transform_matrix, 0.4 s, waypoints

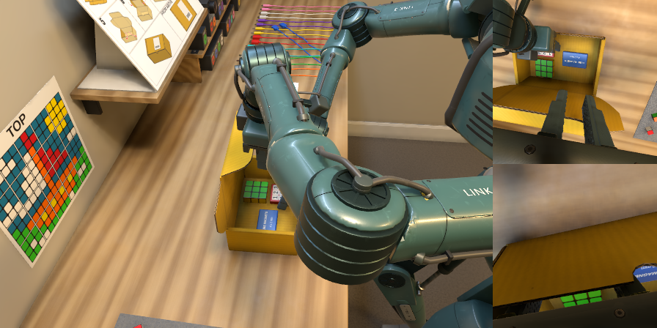R 442 -89 797, 27 2 -96, -6 100 0, 67. L 460 41 1037, 5 -15 -99, 10 99 -14, 21. Base. Camera 359 587 1553, 18 -70 -69, -98 -18 -6
right matrix: -0.961 -0.064 0.269 0.442 -0.060 0.998 0.021 -0.089 -0.270 0.004 -0.963 0.797; gripper: 0.067
left matrix: -0.994 0.098 0.052 0.460 0.090 0.985 -0.146 0.041 -0.066 -0.141 -0.988 1.037; gripper: 0.021
base: 0.000 0.000 0.000

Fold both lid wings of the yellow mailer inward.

right matrix: -0.960 -0.104 0.260 0.444 -0.099 0.994 0.036 -0.100 -0.262 0.009 -0.965 0.896; gripper: 0.068
left matrix: -0.866 0.498 0.043 0.463 0.471 0.841 -0.265 0.104 -0.168 -0.210 -0.963 1.052; gripper: 0.045
